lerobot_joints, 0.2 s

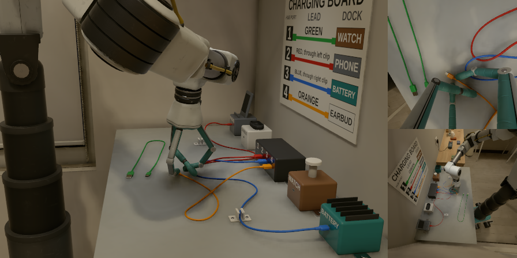R joints 24 58 -55 112 -119 74 -63, 325 -194 -9, -5 16 -99, 30 -94 -17, 42, tips 0 53 155, 12 7 168, -13 8 168. Torso joints 448. Base. Camera -8 -1017 362, 40 88 -27, 91 -41 0
{"j1.pos": 24.0, "j2.pos": 58.3, "j3.pos": -54.6, "j4.pos": 111.6, "j5.pos": -118.8, "j6.pos": 74.2, "j7.pos": -63.4, "grip.pos": 24, "thumb_x.pos": 0.0, "thumb_y.pos": 53.4, "thumb_z.pos": 154.5, "index_x.pos": 12.4, "index_y.pos": 7.3, "index_z.pos": 167.6, "middle_x.pos": -12.8, "middle_y.pos": 7.6, "middle_z.pos": 167.5, "t1.pos": 447.6, "forward.pos": 0.0, "left.pos": 0.0, "turn_left.pos": 0.0}

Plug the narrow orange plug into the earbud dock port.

{"j1.pos": 23.6, "j2.pos": 57.8, "j3.pos": -55.0, "j4.pos": 110.6, "j5.pos": -119.5, "j6.pos": 73.3, "j7.pos": -63.8, "grip.pos": 24, "thumb_x.pos": 0.0, "thumb_y.pos": 53.0, "thumb_z.pos": 155.0, "index_x.pos": 12.3, "index_y.pos": 7.1, "index_z.pos": 167.3, "middle_x.pos": -13.3, "middle_y.pos": 7.2, "middle_z.pos": 167.3, "t1.pos": 447.6, "forward.pos": -0.2, "left.pos": 0.1, "turn_left.pos": 0.0}
